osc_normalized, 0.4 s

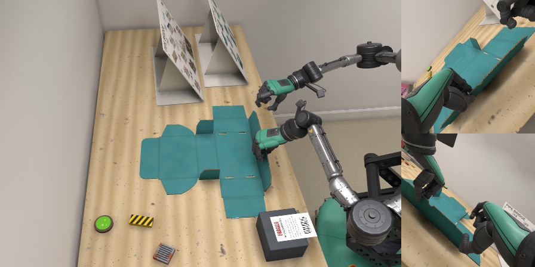R 591 -74 98, 46 32 -83, 68 48 56, 25, tips 17 19 106, 16 74 108, 6 44 75, -10 40 66, -21 39 60. L 564 98 57, 4 1 -100, -100 -4 -4, 0, tips 17 -36 123, 21 -50 125, 3 -46 123, -12 -47 122, -27 -49 109. Base. Camera 595 927 1001, 15 -67 -73, -97 -24 2

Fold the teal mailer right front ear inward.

[-0.040, -0.013, 0.001, -0.001, -0.002, -0.019, 0.47, 0.000, 0.000, 0.000, 0.000, 0.000, 0.000, 0.000, 0.000, 0.000, 0.000, 0.000, 0.000, 0.000, 0.000, 0.000, -0.022, -0.016, -0.003, -0.012, -0.002, -0.030, 1.00, 0.000, 0.000, 0.000, 0.000, 0.000, 0.000, 0.000, -0.008, 0.003, 0.000, 0.000, 0.000, 0.000, 0.000, 0.000, 0.000, 0.000, 0.000]
